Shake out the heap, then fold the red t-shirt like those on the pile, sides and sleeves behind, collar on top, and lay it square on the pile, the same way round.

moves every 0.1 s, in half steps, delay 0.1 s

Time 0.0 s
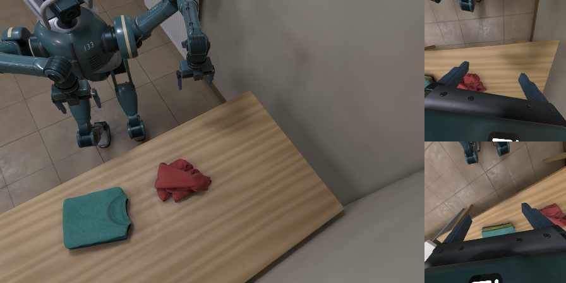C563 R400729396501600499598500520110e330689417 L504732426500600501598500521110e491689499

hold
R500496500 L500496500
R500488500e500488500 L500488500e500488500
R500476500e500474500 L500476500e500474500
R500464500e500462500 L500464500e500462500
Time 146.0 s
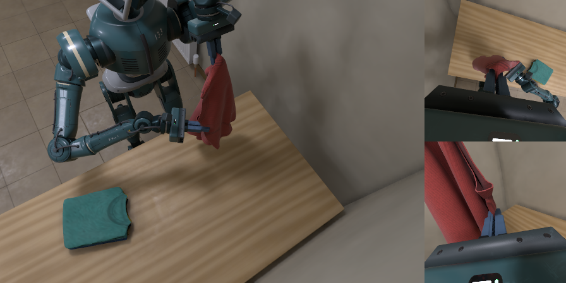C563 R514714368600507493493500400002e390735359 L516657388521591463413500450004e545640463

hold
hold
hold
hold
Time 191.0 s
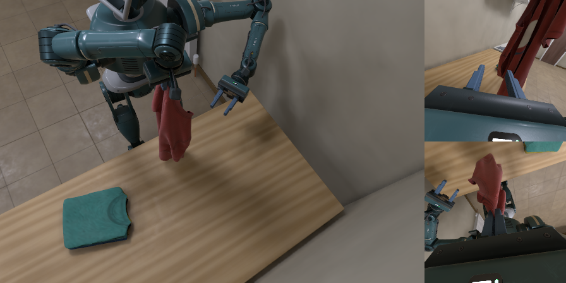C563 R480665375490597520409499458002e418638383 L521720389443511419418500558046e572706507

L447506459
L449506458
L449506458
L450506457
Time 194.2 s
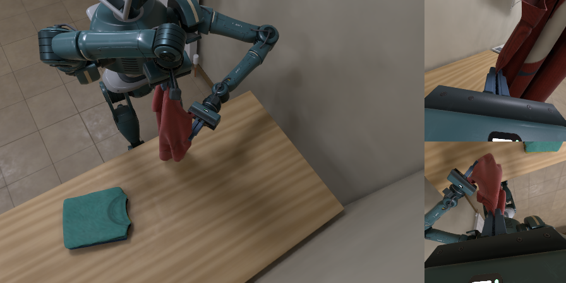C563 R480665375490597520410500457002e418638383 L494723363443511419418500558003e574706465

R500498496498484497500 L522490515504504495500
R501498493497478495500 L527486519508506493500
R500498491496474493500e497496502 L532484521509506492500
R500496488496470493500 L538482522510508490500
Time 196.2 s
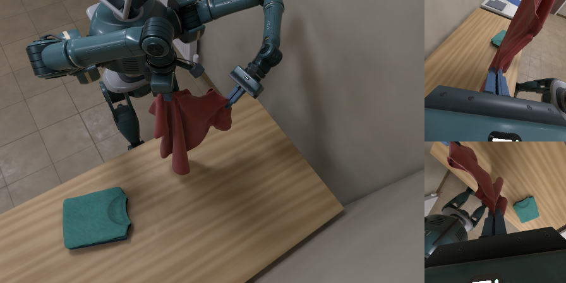C563 R482664365506600500496500400002e412641377 L527702383438559449437501578003e571670486

R503500494503468496500 L519472513507518484500
R503502494503468496500 L519472513506518483500
R506502494503468496500e504506495 L519472513508518482500
R504502495503468496500 L517472513508516482500
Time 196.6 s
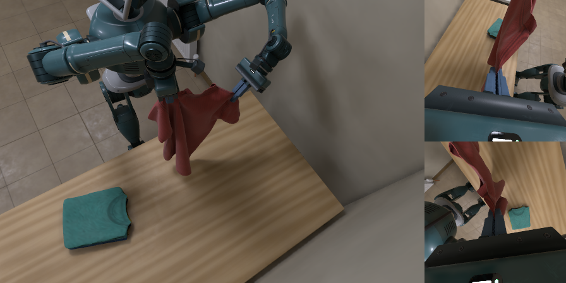C563 R483664364508600503517502401002e413643374 L530697385439568458446504584003e569666483

R504502495503468496500 L516470512507516484500
R503502494503468496500 L516470512507518484500
R503502494503468496500 L516468512508518482500
R504504495503468494500 L515468510506516483500
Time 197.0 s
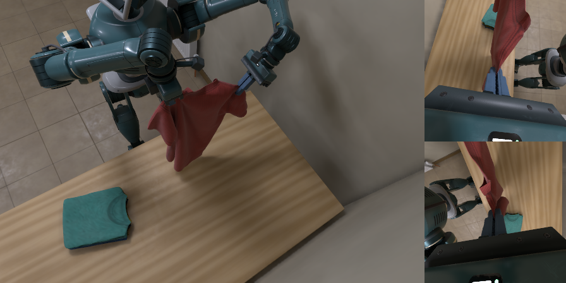C563 R484665362510599507543502410002e414645373 L535690388445579471460505591003e566661479

R504504495503468494500 L515468510506516483500e478470478
R503504494503468496500 L515468510508518482500
R504504495503468496500 L514466508508518482500
R504504495503468496500 L514466508506516483500
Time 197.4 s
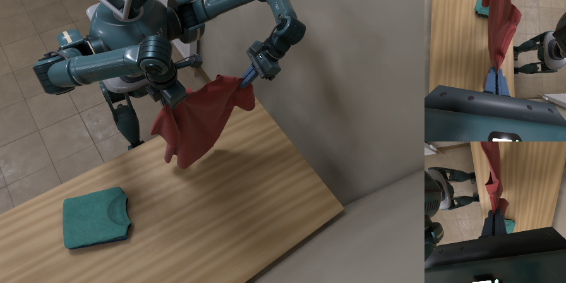C563 R484666361511599512563502423002e415648370 L538682390453587482472505596003e562655474

R503506494503468496500 L512466509507516484500
R503506494503470496500e504500500 L511464508507516484500
R503506496503472496500 L507468505507516484500
R503504496503476496500e504498503 L505472504506514485500
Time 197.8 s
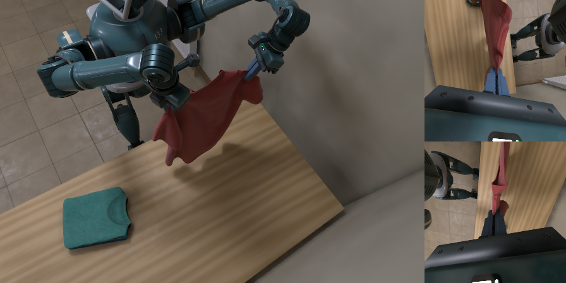C563 R485667360511598516579501439002e417650369 L541674392463592492484502599003e557650468

R503504496501482497500 L506480503505510488500
R502502499499486498500 L504484503503506494500
R502500499 L501492502501504497500
hold
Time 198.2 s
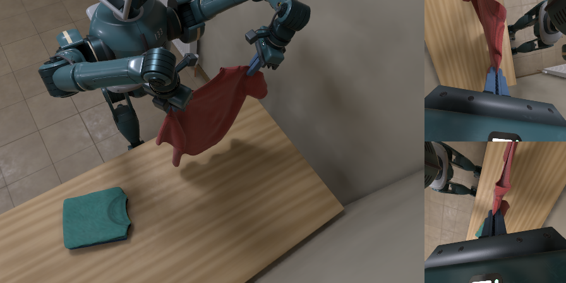C563 R486668359510598518586500450002e417650370 L542670392469595497490500600003e553647464

R500500500
hold
hold
hold
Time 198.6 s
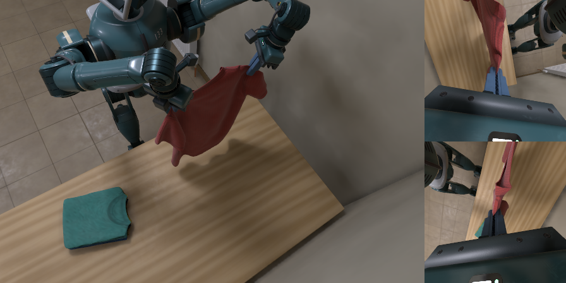C563 R486668359510598518587500450002e418650370 L542670392469595497491500600003e553647463

hold
hold
hold
hold
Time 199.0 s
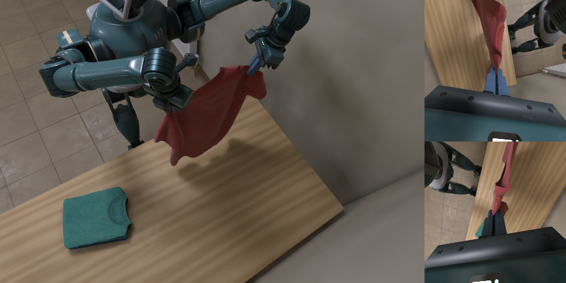C563 R486668359510598518587500450002e418650370 L542670392469595497491500600003e553647463

hold
hold
hold
hold
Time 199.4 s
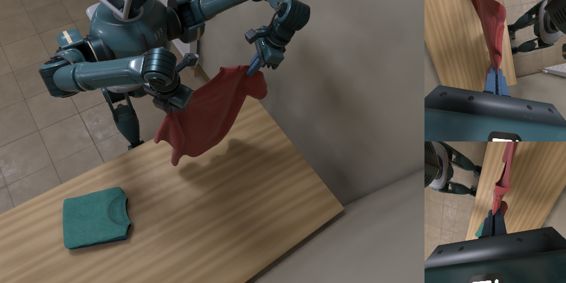C563 R486668359510598518587500450002e418650370 L542670392469595497491500600003e553647463

hold
hold
hold
hold
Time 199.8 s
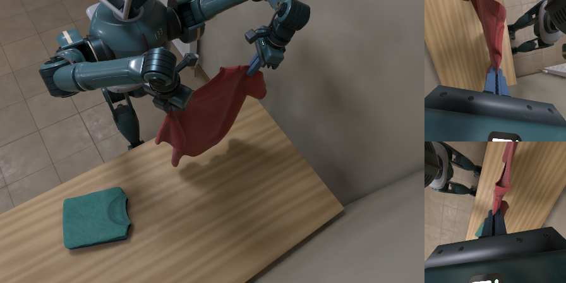C563 R486668359510598518587500450002e418650370 L542670392469595497491500600003e553647464

hold
hold
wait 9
R503500494496500497500 L506500494496500497500
R508500486491502496500 L511500487492500493500
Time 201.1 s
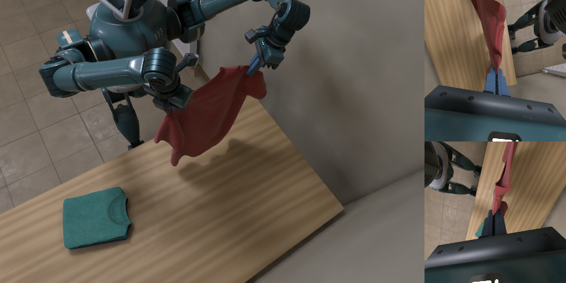C563 R486668359510598518587500450002e418650370 L542670392469595497491500600003e553647463

R515500478484504495500 L515500478487498489500
R521502472478504494500 L520502470482498485500
R526502465474504491500 L527502462479498482500
R528502457472504491500 L531502457478498481500e494494506
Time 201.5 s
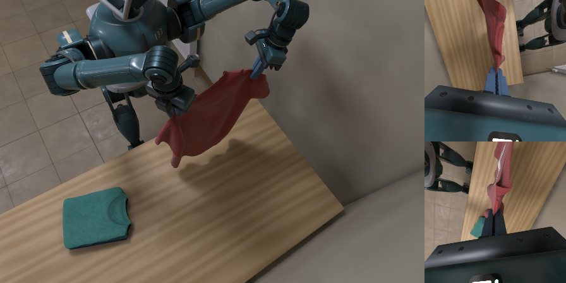C563 R489668355514599507585492448002e418649370 L545671388477596488491510599003e553647464

R531504453469506490500 L531504453475496480500
R533504452469506490500 L533504452474496478500
R534504451469506490500 L536504450474498478500
R533506449469506490500 L535506448475498480500
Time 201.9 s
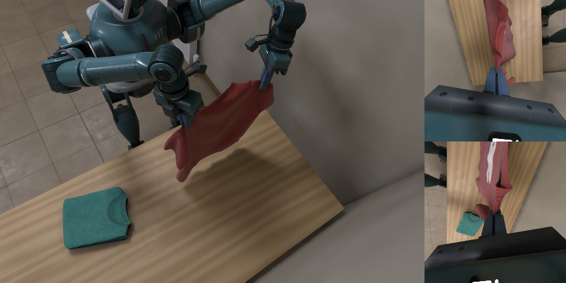C563 R494669346519597488582477448002e420648372 L551671379489596472491527596003e552646465

R531506446469506490500 L536506445475496480500
R533506445469506490500 L536506445474496478500
R533506445469506490500 L536504445474498478500e501502497
R535506444469506490500 L538504444474498478500
